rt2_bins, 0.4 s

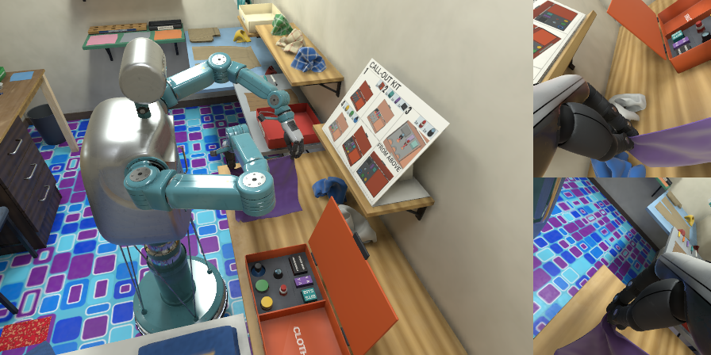R 323 22 216, 0 -1 -100, -6 100 -1, 0, tips 16 46 124, 21 53 126, 4 45 123. L 565 22 216, 0 -13 -99, -41 90 -11, 0, tips 11 -44 123, 21 -48 125, 2 -49 127. Base. Camera 234 -949 1012, 17 73 -66, 97 -23 0

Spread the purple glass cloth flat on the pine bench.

0 128 160 106 124 128 126 255 128 128 128 128 128 128 128 128 128 128 160 106 129 127 126 255 128 128 128 128 128 128 128 128 128 128 128 128
